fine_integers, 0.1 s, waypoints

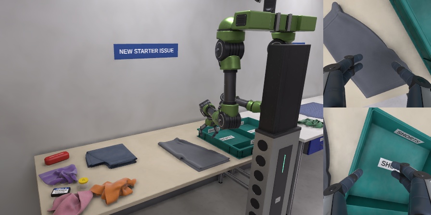R 461 -115 147, 25 -10 -96, 40 -90 20, 64, tips 0 -41 145, 12 40 147, -12 40 147. L 359 84 142, 25 6 -97, -60 -78 -20, 64, tips 0 41 146, 12 -40 146, -12 -40 146. Base. Camera -835 1186 815, 82 -49 -28, -51 -86 0
46084,-11524,14664,28993,6469,3438,6375,0,-4113,14548,1152,3971,14665,-1152,3973,14661,35864,8394,14248,-28177,9832,-3238,6399,0,4099,14556,1152,-4006,14633,-1151,-4013,14627,0,0,0

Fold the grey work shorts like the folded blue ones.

45821,-9038,14164,27974,10314,3712,6781,0,-4147,14548,1152,4220,14665,-1151,4220,14661,37220,14571,14248,-28094,9826,-3221,6823,0,4300,14556,1152,-4175,14633,-1151,-4137,14627,-33,-24,-12
